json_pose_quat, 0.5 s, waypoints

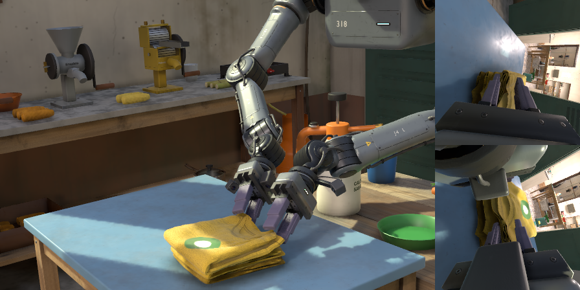R 673 102 851, 80 41 -43, 52 -13 85, 31. L 698 217 851, 85 22 -48, 52 -13 85, 32. Base. Camera 1586 1045 1337, -65 -72 -24, -73 68 -6
{"right": {"position": [0.673, 0.102, 0.851], "rotation": [0.193, 0.562, 0.631, 0.498], "gripper": 0.031}, "left": {"position": [0.698, 0.217, 0.851], "rotation": [0.257, 0.609, 0.609, 0.438], "gripper": 0.032}, "base": [0.000, 0.000, 0.000]}

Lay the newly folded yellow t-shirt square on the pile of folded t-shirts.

{"right": {"position": [0.628, 0.113, 0.859], "rotation": [0.193, 0.563, 0.631, 0.498]}, "left": {"position": [0.654, 0.228, 0.859]}}
